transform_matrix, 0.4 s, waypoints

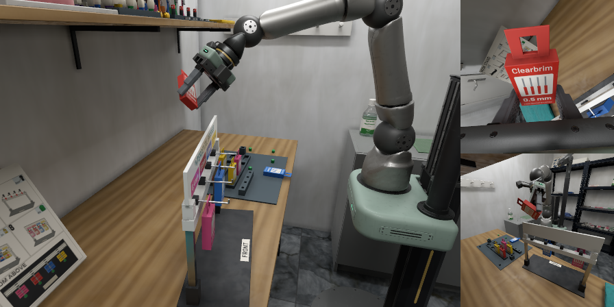R 601 289 414, 56 44 -70, -33 -66 -68, 51. Base. Camera 306 994 573, 24 -89 -38, -96 -26 1
matrix: 0.760 -0.330 0.560 0.601 -0.611 -0.657 0.442 0.289 0.222 -0.678 -0.701 0.414; gripper: 0.051
base: 0.000 0.000 0.000

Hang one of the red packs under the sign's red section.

matrix: 0.759 -0.067 0.647 0.559 -0.347 -0.883 0.316 0.369 0.550 -0.465 -0.694 0.417; gripper: 0.047
